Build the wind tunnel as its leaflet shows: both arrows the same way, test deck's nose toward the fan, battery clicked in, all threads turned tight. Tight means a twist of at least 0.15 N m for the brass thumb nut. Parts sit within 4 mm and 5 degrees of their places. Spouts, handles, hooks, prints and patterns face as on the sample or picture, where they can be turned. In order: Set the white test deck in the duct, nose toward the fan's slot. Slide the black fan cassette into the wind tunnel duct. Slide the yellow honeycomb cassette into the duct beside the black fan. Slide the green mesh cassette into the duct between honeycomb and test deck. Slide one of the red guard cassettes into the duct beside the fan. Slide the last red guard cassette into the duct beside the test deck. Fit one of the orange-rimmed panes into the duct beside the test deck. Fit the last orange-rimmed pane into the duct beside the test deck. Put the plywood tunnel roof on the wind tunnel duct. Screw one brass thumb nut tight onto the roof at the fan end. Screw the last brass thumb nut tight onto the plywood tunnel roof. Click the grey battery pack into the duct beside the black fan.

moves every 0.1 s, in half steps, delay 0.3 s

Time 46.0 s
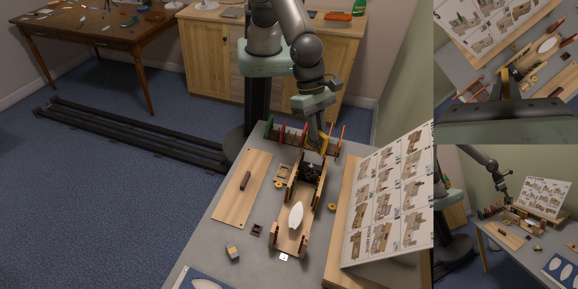C543 R561630393522591466416499445014e522525484

R480506450499464499500
R482510454500466500500
R487514464500466500500
R490514478499472501500
R495514488499480501500
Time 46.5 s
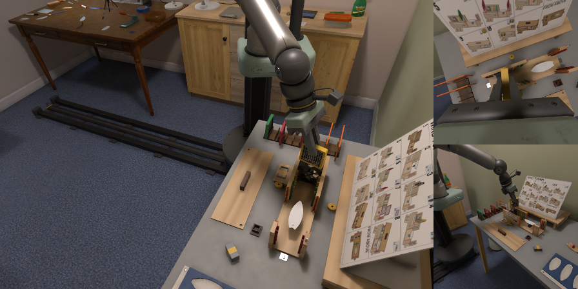C543 R556631380532591475440500420014e508542474

R501510496500486500500
R501508499500492500500
hold
R500500500
hold
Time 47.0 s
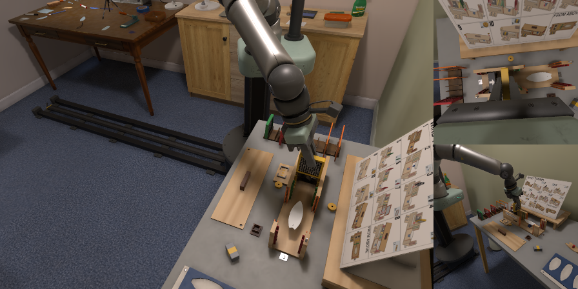C543 R554635375537591483458500409014e506554468

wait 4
R500510500
R500522503501498499500
R500530503
R500536500
R500548500
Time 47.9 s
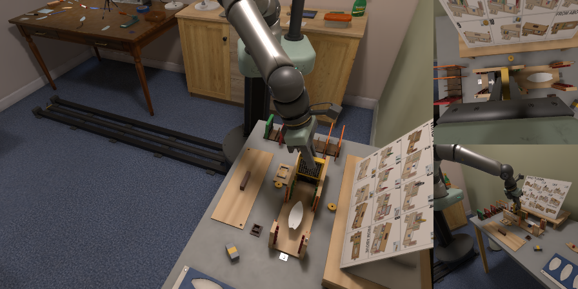C543 R554636375537591483459500409014e506555467

R500556500
R500548500
R500534500
R500524500
R500518500
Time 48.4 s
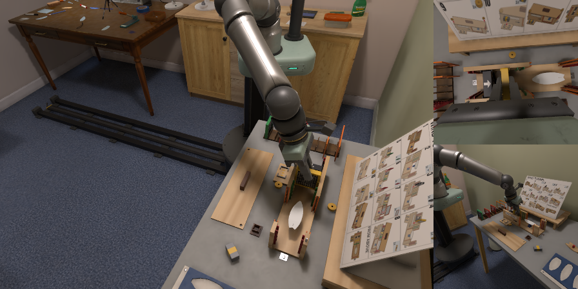C543 R554649375537591484459500409014e505561465

hold
R500502500
hold
hold
R500502500500500500516
hold
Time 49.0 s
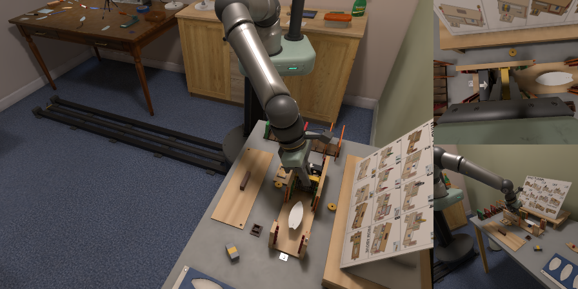C543 R554654376537591483459500409014e505564464

hold
hold
R500490500
R500472500
R500456503500506500500
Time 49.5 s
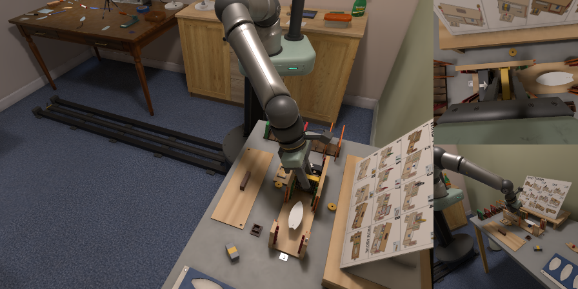C543 R554654376537591483459500409030e505564464

R498448509500516500500
R495452520500526500500
R491466537500532500500
R487482550500534500495e495430544
R486492557500534500500
